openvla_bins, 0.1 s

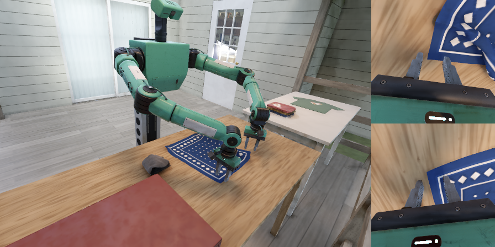R 165 235 822, -9 88 46, -66 -40 63, 40. L 370 137 1042, -10 89 45, -94 -23 26, 40. Base. Camera 1391, 7 -90 -44

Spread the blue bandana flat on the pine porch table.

128 128 128 128 128 128 93 128 128 128 128 128 128 93 128 128 128
